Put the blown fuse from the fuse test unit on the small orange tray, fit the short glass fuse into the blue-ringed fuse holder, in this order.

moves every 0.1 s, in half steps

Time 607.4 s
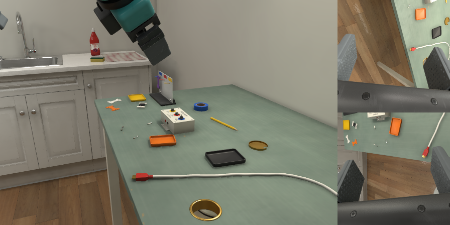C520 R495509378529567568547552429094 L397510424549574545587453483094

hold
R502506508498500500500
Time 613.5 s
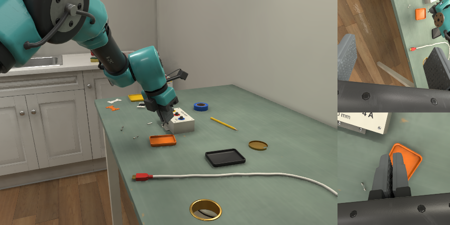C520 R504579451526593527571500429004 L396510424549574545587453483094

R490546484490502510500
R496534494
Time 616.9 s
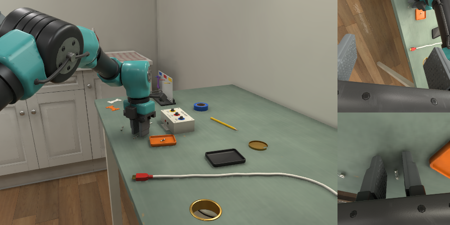C520 R482594460500600500579500438025 L396510424549574545587453483094

R500512500
R500510500
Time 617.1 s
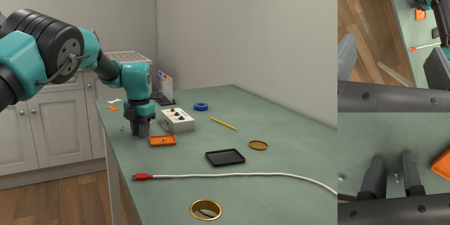C520 R481595460500600500579500438025 L396510424549574545587453483094

hold
hold
R500504500500500500485
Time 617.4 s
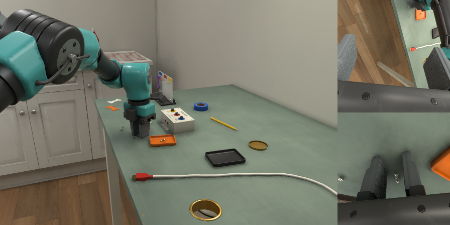C520 R481595460500600500579500438025 L396510424549574545587453483094

hold
hold
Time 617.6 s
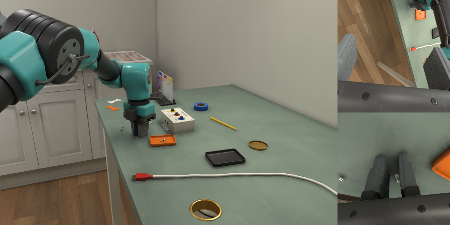C520 R481595460500600501579500438013 L396510424549574545587453483094

hold
hold
hold
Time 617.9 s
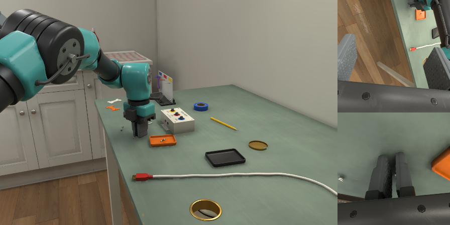C520 R481595460500600501579501438010 L396510424549574545587453483094

R502502500500500498490
hold
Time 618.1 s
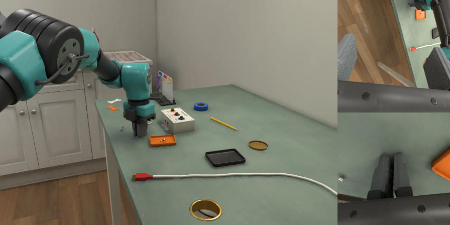C520 R481595460500600501579500438005 L396510424549574545587453483094

hold
hold
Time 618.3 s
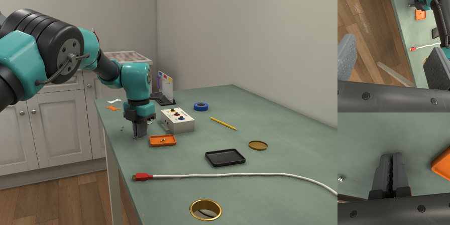C520 R481595460500600501579500438004 L396510424549574545587453483094

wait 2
R500488500
R502470500502500500500
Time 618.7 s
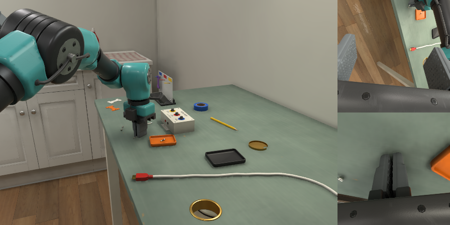C520 R481595460500600500579500438004 L396510424549574545587453483094

R506454502510496496500
R514450504518492492500
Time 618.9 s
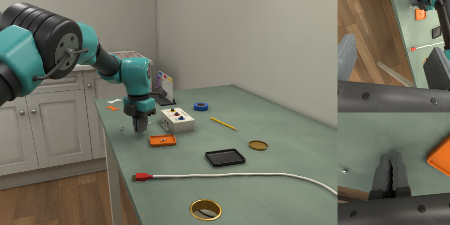C520 R482589460502600504579501439004 L397510424549574545587453483094

R522458509524490489500
R528472509528488487500
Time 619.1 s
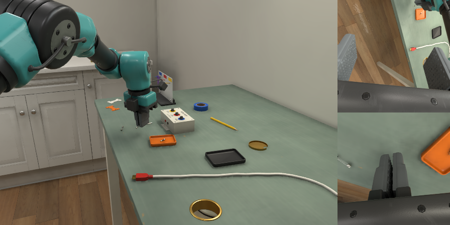C520 R484584461506599513582503442004 L396510424549574545587453483094

R528478509530488487500
R528476509532486489500
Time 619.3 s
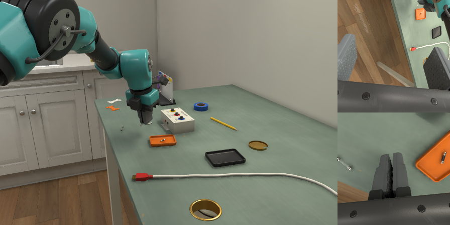C520 R487583462509597521584504446004 L396510424549574545587453483094

R528476511532486489500
R528478511532486489500
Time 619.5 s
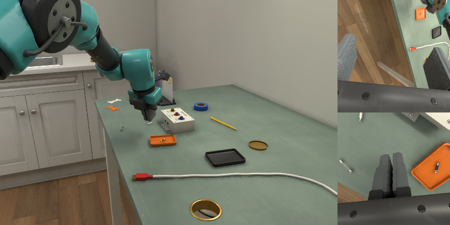C520 R490580463511594533587507451004 L396510424549574545587453483094

R526480509532486489500
R528480509532486489500
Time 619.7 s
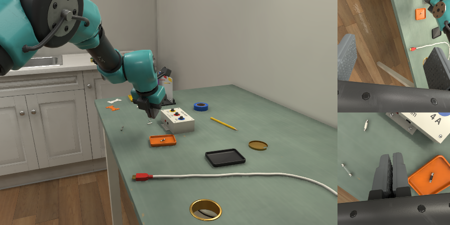C520 R493578464514588545590508457004 L396510424549574545587453483094

R526482509532486491500
R528482509534486491500
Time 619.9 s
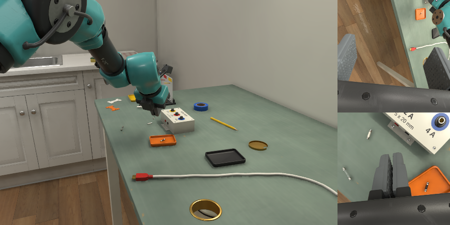C520 R496575465514580558593510464004 L396510424549574545587453483094

R526484509534486493500
R524484509532486493500
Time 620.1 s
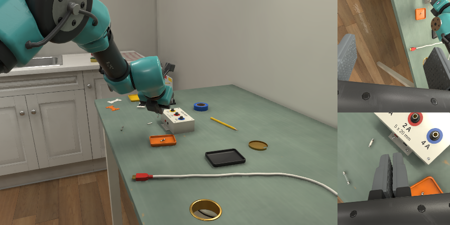C520 R499574466514573566594511469004 L396510424549574545587453483094

R526486509532486491500
R526488509534488491500
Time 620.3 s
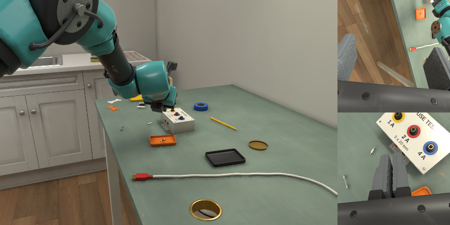C520 R502571467512562578597511477004 L396510424549574545587453483094

R526492509532488491500
R526492507532488491500
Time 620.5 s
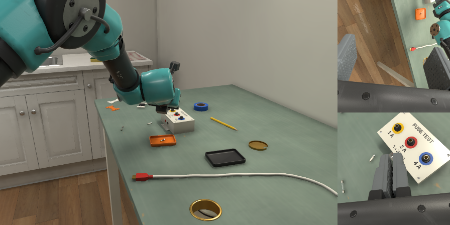C520 R505570468510552585598510482004 L396510424549574545587453483094

R526494507534488491500
R524492507534488491500
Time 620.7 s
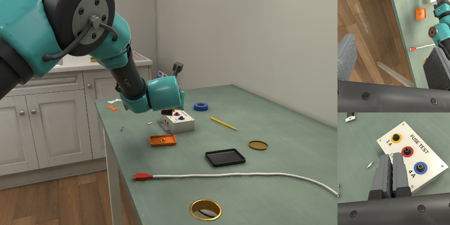C520 R508569469508540591599508488004 L396510424549574545587453483094

R524494507534488493500
R524496505534488493500
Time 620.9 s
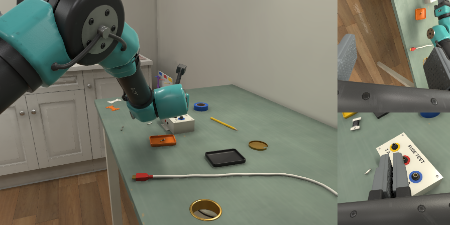C520 R510569469505528596600506493004 L396510424549574545587453483094

R522494505534490493500
R522496505534490493500
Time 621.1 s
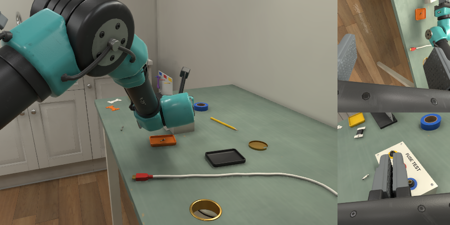C520 R513568470502515599600504498004 L397510424549574545587453483094

R518502504528492493500
R514514502520494495500
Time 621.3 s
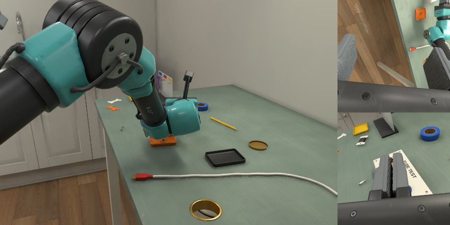C520 R515568470499504600600501501004 L397510424549574545587453483094

R508520502512496498500
R504526500
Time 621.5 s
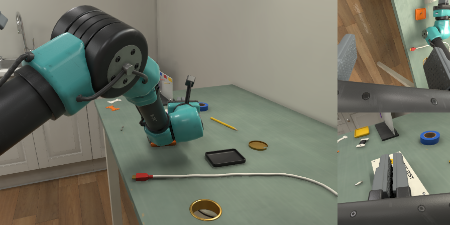C520 R516570470497499600600500503004 L397510424549574545587453483094

R500514500
R500506500
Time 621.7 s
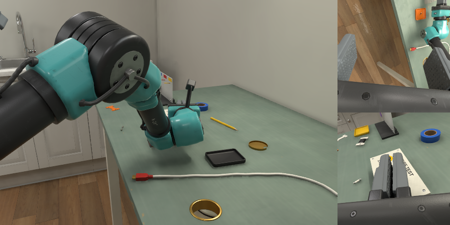C520 R516572470497499600600500503004 L396510424549574545587453483094

hold
hold
R500502500
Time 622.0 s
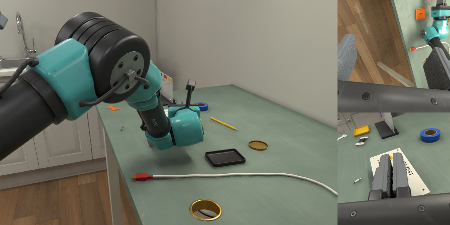C520 R516572470497499600600501503004 L396510424549574545587453483094

R502506500
R502508500
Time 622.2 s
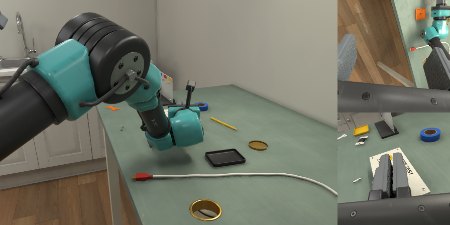C520 R516573470497499600600501503004 L396510424549574545587453483094

R500508500
R500508500
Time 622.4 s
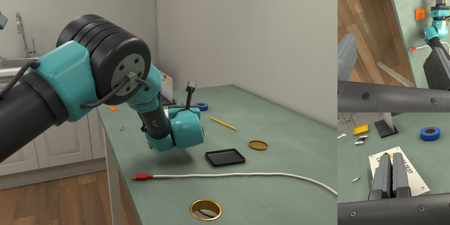C520 R516574470497499600600500503004 L396510424549574545587453483094

R500508500
hold
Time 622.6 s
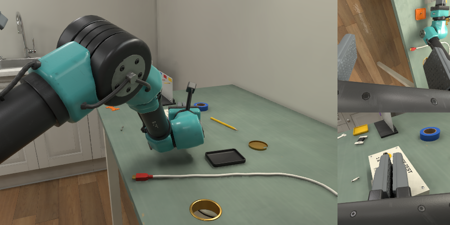C520 R516574470497499600600500503004 L397510424549574545587453483094

hold
hold
hold
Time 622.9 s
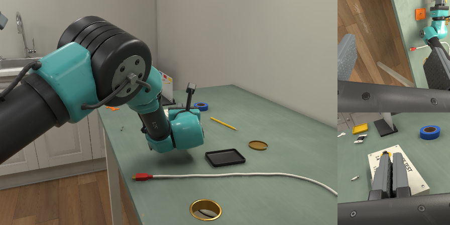C520 R516575470497499600600500503004 L397510424549574545587453483094

R500506500
R500512500
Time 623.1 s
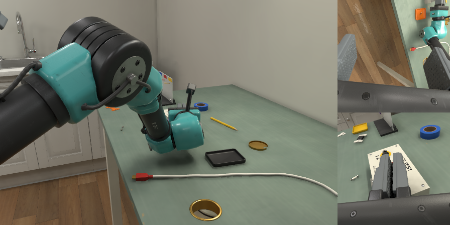C520 R516575470497499600600500503004 L396510424549574545587453483094

R500514500
R498512500
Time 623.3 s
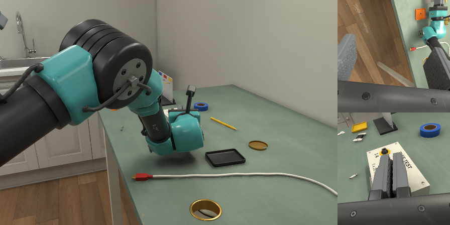C520 R516577470497499600600500503004 L396510424549574545587453483094

hold
hold
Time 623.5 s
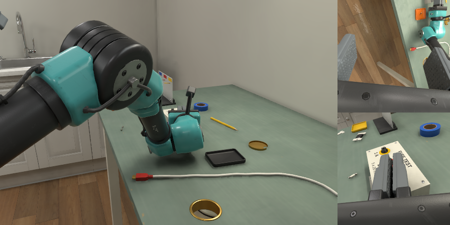C520 R516577470497499600600500503004 L396510424549574545587453483094

R500502500500500500512
hold
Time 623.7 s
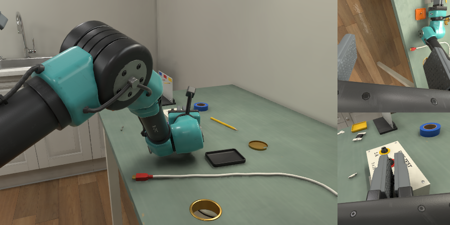C520 R516577470497499600600500503012 L396510424549574545587453483094

hold
hold
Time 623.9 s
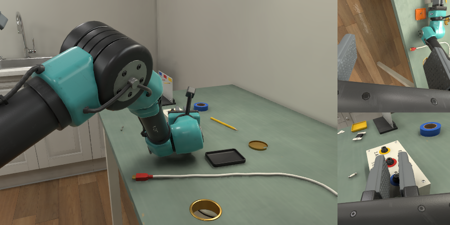C520 R516578470497499600600500503016 L396510424549574545587453483094

R500498500500500500508
R500490494
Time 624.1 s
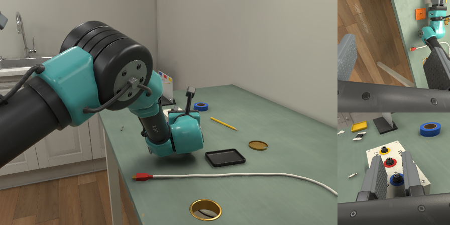C520 R516577470497499600600500503024 L396510424549574545587453483094

R500480486498500500514
R503466478494500500500
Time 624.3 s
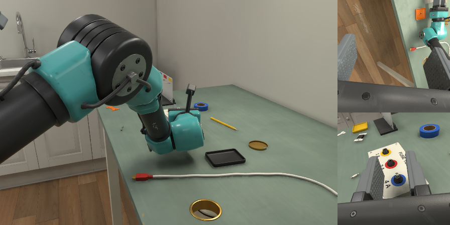C520 R516575468497500600600500503037 L397510424549574545587453483094

R503456468488500500522
R503446458482500500500
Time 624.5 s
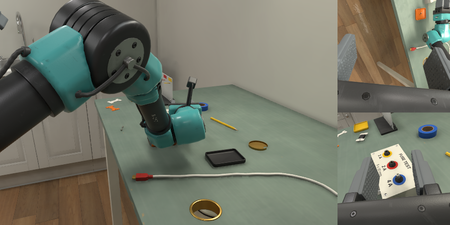C520 R516569464497505600600500503051 L397510424549574545587453483094

R503444454476500499519
R503448456474500499500
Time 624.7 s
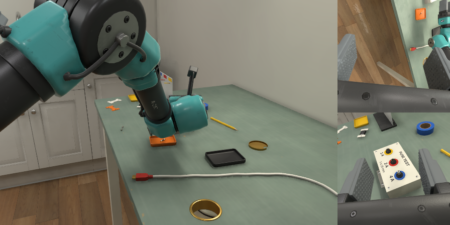C520 R517563459497515599600500503066 L396510424549574545587453483094

R503456464478500499507
R503470474484500500500
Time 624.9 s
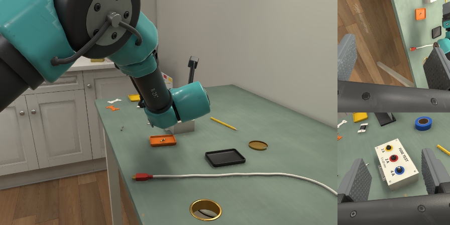C520 R517558455498522598600500502071 L396510424549574545587453483094

R502480484490500500500
R502490492
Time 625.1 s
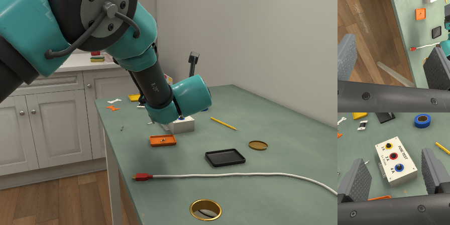C520 R517557454498525597600500502071 L396510424549574545587453483094

hold
R500500500
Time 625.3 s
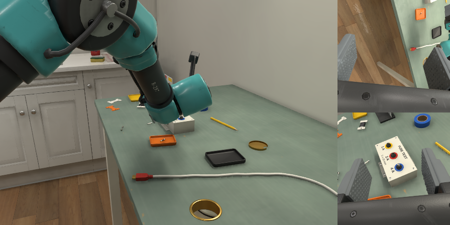C520 R517557454498525597600500502071 L396510424549574545587453483094

hold
hold
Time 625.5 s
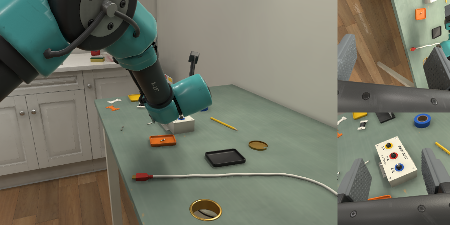C520 R517557454498525597600500503071 L396510424549574545587453483094

hold
hold
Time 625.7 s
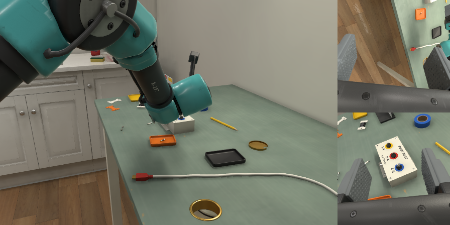C520 R517557454498525597600500503071 L396510424549574545587453483094

hold
hold
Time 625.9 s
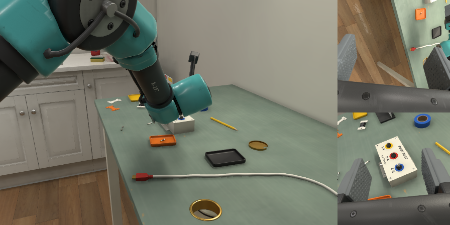C520 R517557454498525597600500503071 L396510424549574545587453483094

done
